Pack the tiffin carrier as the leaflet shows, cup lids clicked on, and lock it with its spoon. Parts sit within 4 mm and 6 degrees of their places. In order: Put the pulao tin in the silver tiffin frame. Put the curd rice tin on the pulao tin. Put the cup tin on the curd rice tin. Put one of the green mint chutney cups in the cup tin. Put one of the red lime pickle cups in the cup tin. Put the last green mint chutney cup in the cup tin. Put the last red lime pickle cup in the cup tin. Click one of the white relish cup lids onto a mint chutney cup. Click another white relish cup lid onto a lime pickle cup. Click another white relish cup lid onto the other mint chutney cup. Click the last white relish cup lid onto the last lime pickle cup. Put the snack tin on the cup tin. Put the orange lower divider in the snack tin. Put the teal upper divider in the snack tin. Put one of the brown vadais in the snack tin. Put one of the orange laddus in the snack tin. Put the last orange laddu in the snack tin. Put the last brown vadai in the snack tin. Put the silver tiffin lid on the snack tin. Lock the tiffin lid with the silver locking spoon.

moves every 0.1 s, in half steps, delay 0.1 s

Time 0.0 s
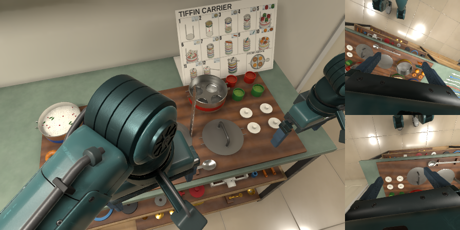C557 R574628318500600500407500462110e648585319 L490597276500600500408500462110e450555214

hold
B502502500
B506507499
B513514497
B519521496
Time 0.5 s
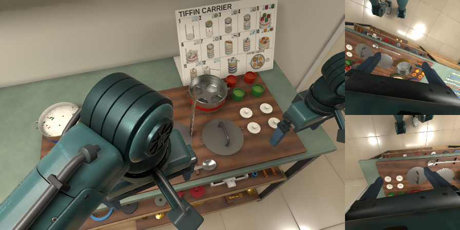C557 R571628319499600501407500462110e645585320 L487596277500600500407500462110e446555215

B524527496
B527531495
B529533494
B530534494
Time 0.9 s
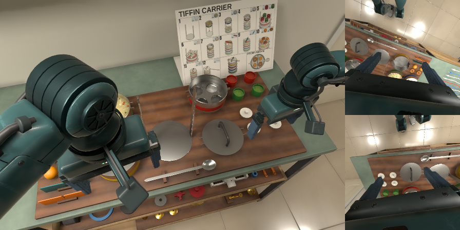C557 R557628325500600500407500464110e630585325 L471597284500600500407500464110e430555223

B529532495
B526529495
B522525495
B517520496
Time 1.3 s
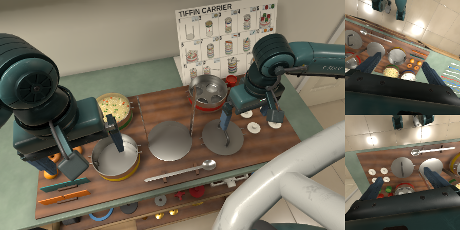C557 R542628331500600500406500465110e616585330 L456597292500600500406500465110e414555231

B512514498
hold
hold
hold
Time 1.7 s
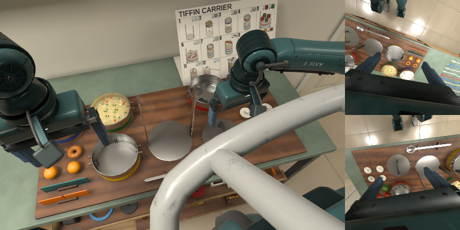C557 R538628333500600500406500466110e612585331 L452597294500600500406500465110e409555233

hold
hold
L496516513500510500460
L497530527500522500460
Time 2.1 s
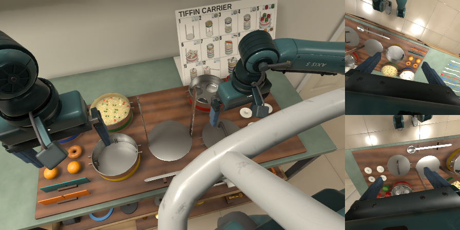C557 R538628332500600500406500466110e612585331 L452598294500600500405500468107e410556233

L495550544500536500460
L491564554500546500460
L491574563500552500460
L491576565503554500460e505526551
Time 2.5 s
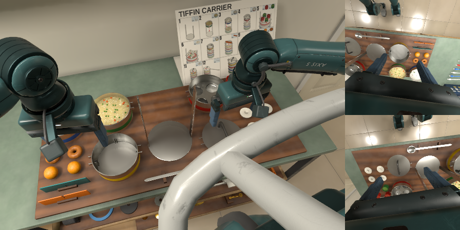C557 R538628332500600500406500466110e612585331 L450611305500600500400500499071e409561243

L489578568503556500465e508528551
L489580568501556501500e509534555
L490582570501556501500e512538558
L490580570501556499500e515538555
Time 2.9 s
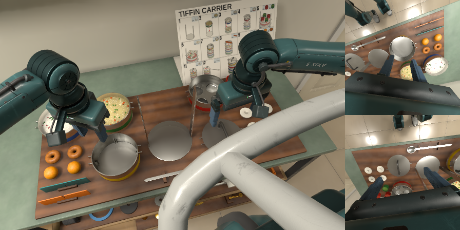C557 R538628332500600500406500466110e612585331 L448628320500600500408500540036e411568255

L489580568501558499500
L489580568503558500500
L490580570501556501500
L490578570501554501500
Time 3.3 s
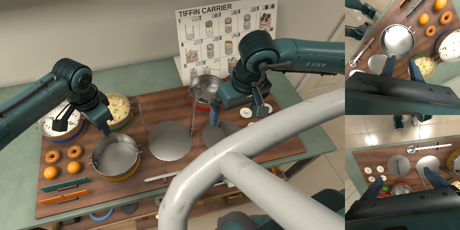C557 R538628332500600501406500466110e612585331 L445645335500600500433500574036e416578267

L491574565503554500500e533544550
L490570561503550500500
L491558551503542500500
L493546543501534501500
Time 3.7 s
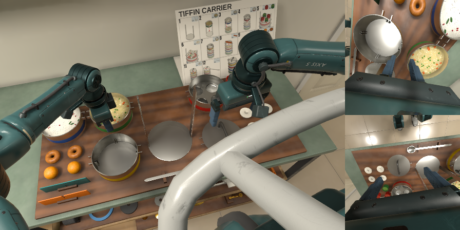C557 R538628332500600501406500466110e612585331 L443660347501600500464500593036e423588277

L496532531501524501500
L498522520501516501500
L498510511
L499502504
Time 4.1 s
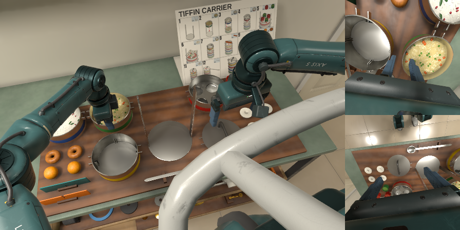C557 R538628332500600500406500466110e612585331 L443665352500600500477500597036e427593281

hold
hold
hold
L499518499
L499534499499500499500
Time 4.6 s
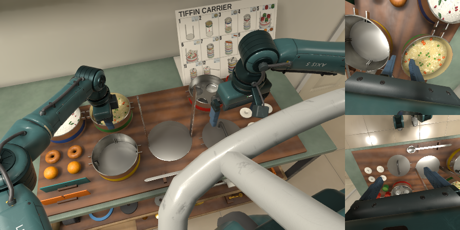C557 R538628332500600500406500466110e612585331 L443666352500600501476499597036e427593281

L499540499
L499530501500500500492
L500522500
L500512500
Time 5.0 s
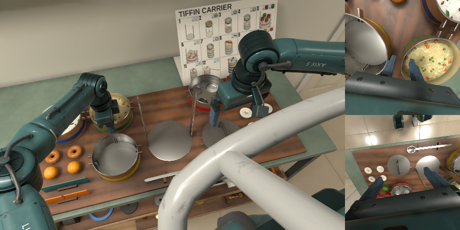C557 R538628332500600500406500466110e612585331 L442673352500600500476500597029e428598281

L500506500
L500504500500500500472
hold
hold
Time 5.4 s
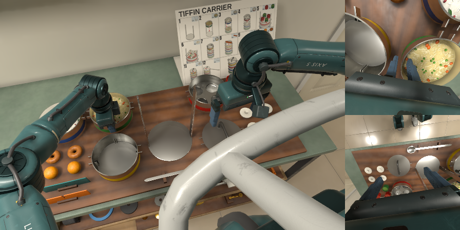C557 R538628332500600500406500466110e612585331 L442674352500600501476500597015e428598281

hold
hold
hold
L500500500
